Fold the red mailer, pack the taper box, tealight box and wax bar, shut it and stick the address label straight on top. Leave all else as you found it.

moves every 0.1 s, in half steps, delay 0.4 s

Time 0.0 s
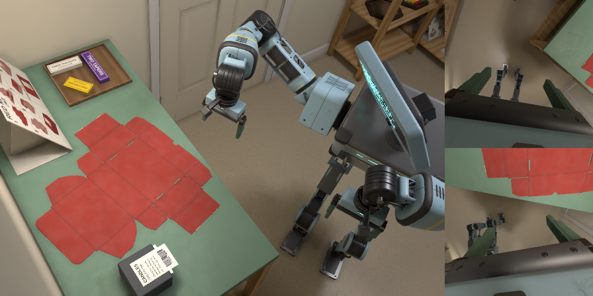C555 R527774462500600500414500551110e552734534 L611761376500600500414500551110e684727365

hold
R500496500 L500496500e495506495
R500482500e496494501 L500482502e488514489
R500468500e491486502 L501468502e484512488
R500456500e494474501 L502456500e483502492
R501446502500500500500e498464500 L500446500e482492500
R502452500e498464501 L500452502498500500500e485486503
R500458500e498464501 L500458502e489480504
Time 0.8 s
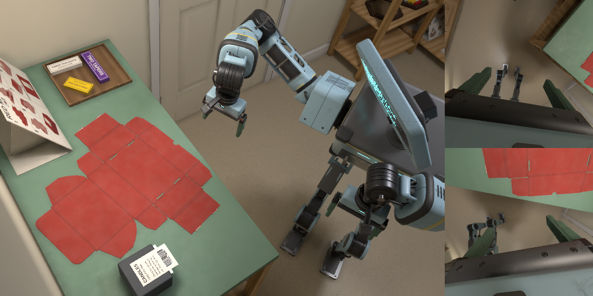C555 R527772462500600500414500551110e552733534 L611758377500600500414500551110e683728364

R498458500500500500500e500462500 L500456500e495472505
R500460500e500462502 L500460500e499468506
R500458500e500460502 L500460500e501462506
R500458500e500458502 L500460500e503458507
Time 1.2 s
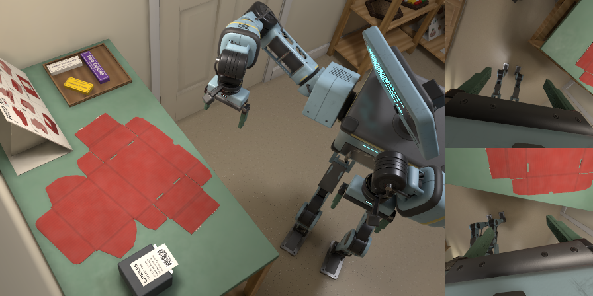C555 R527761463500600500414500551110e551726534 L611747377500600499414500551110e679727364

R500464498e498460501 L500466500e503460507
R499474498e496466501 L499476498e505468503
R499490498e494484499 L499494498502500500500e502486500
L499502498
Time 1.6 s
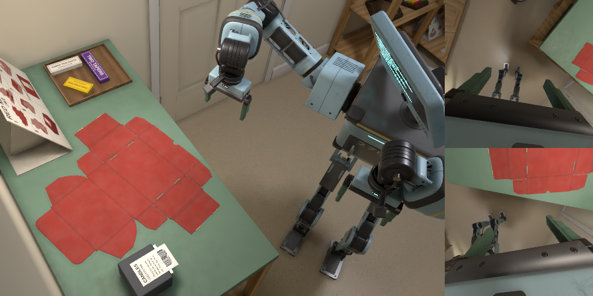C555 R527751463500600500414500551110e550717534 L611737377500600499414500551110e678719365

R500502500
R500498502500500500500
hold
R500498500
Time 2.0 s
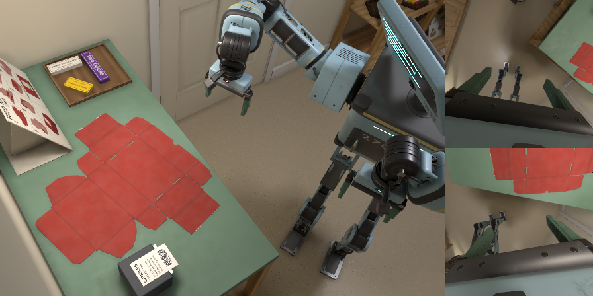C555 R527747462500600500414500551110e550710534 L611734377500600500414500551110e679713366

R499500498 L500500500
R497504497500500502500
R493510494497500503500
R490516491495500505500
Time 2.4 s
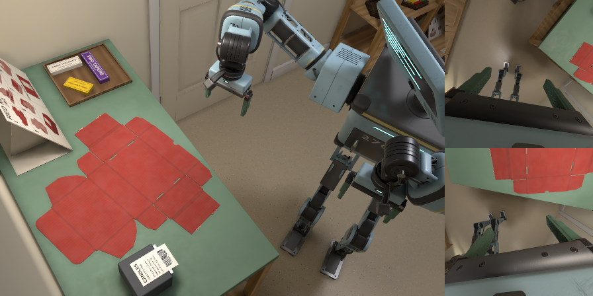C555 R527747463500600500414500551110e549711534 L611734377500600500414500551110e679713366

R484522488494498507500
R481526483493498511500
R480532479491498512500e493518503
R477536474489496512500e493520503
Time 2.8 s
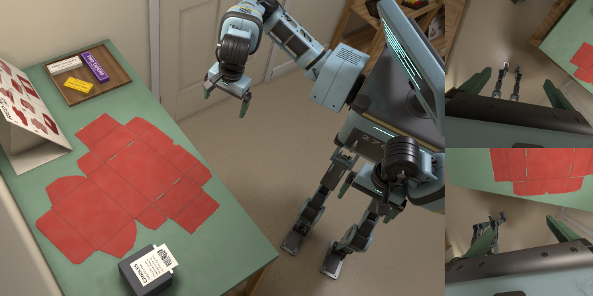C555 R526749461498600499414499551110e549712534 L611734376500600500414500551110e679713366

R477540468487494513500e491524502
R476544464486492517500
R479544458483490519500
R481544450479488520500
